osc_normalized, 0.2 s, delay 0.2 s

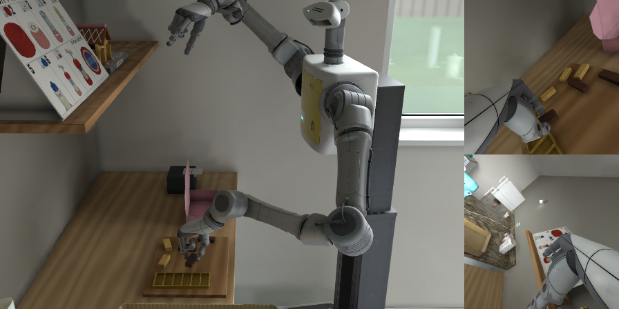R 559 99 1509, 46 14 -87, 53 75 40, 68, tips 9 -6 134, 17 108 136, 7 47 80, -10 44 72. L 561 270 910, 8 0 -100, -91 41 -7, 7, tips 16 -34 134, 17 -67 135, 7 -48 69, -11 -45 61. Base. Camera 662 1626 1784, -15 -92 -37, -99 17 -1

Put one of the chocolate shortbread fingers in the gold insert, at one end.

[-0.001, -0.001, 0.000, 0.000, 0.000, 0.000, -0.30, 0.000, 0.000, 0.000, 0.000, 0.000, 0.000, 0.000, 0.000, 0.000, 0.000, 0.000, 0.000, -0.056, 0.101, 0.004, -0.001, -0.082, 0.102, 1.00, 0.000, 0.000, 0.000, 0.000, 0.000, 0.000, 0.000, 0.000, 0.000, 0.000, 0.000, 0.000, 0.000, 0.000, 0.000]
